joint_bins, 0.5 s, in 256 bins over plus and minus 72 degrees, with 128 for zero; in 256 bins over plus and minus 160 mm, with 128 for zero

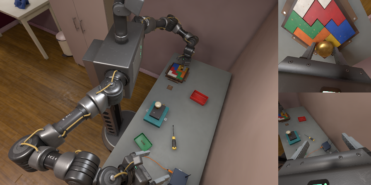R joints 85 123 -65 124 -46 37 -119, 325 -519 508, 71 48 -52, 68 -65 33, 110. L joints 56 56 -78 82 -71 -16 127, 469 467 59, 0 0 -100, -27 96 0, 59. Torso joints 917. Base. Camera 277 -649 1173, -11 55 -83, 98 22 2

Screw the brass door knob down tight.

128 128 128 128 128 128 128 255 124 128 134 127 126 126 156 110 128 128 128 128
